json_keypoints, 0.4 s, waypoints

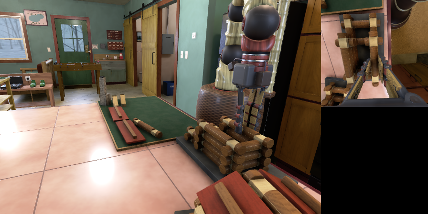R 543 320 115, 0 0 -100, -92 38 0, 24. Camera 1075 524 331, -66 -69 -30, -73 68 1
{"arm": {"points": [543.5, 319.4, 234.9, 563.4, 311.1, 114.8, 522.8, 327.9, 114.9]}}

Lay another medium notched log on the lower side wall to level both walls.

{"arm": {"points": [543.3, 319.4, 235.1, 569.0, 308.8, 115.1, 517.1, 330.3, 115.2]}}
